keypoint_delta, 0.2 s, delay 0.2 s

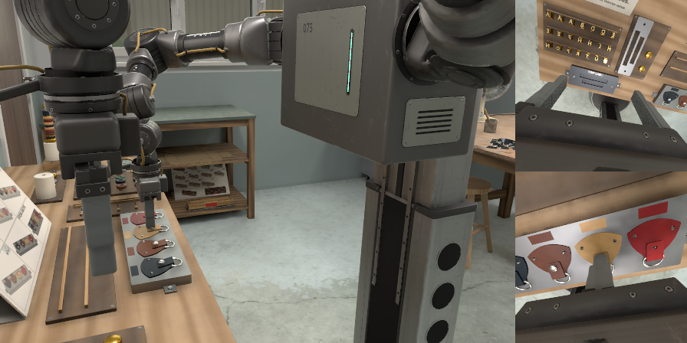R -256 413 933, 0 100 0, -35 0 94, 0. L -154 177 376, 0 100 0, -39 0 92, 110. Base. Camera 450, 0 29 96, 100 -1 0

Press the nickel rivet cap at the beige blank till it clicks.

R501508500 L500500500 B500500500
